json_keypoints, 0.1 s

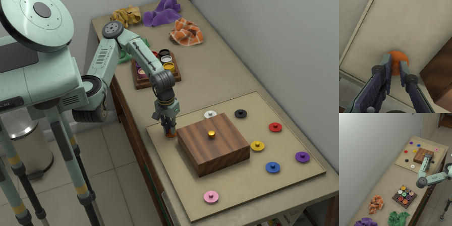R 507 -58 41, 0 0 -100, 59 -81 0, 14. Base. Camera 214 -1371 1290, 17 74 -65, 94 -32 -12
{"arm": {"points": [507.2, -57.9, 161.1, 496.9, -44.2, 41.2, 516.7, -71.3, 41.1]}, "base": [0.0, 0.0, 0.000]}

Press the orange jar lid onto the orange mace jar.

{"arm": {"points": [506.9, -52.8, 174.1, 500.6, -44.4, 54.2, 512.6, -60.9, 54.1]}}
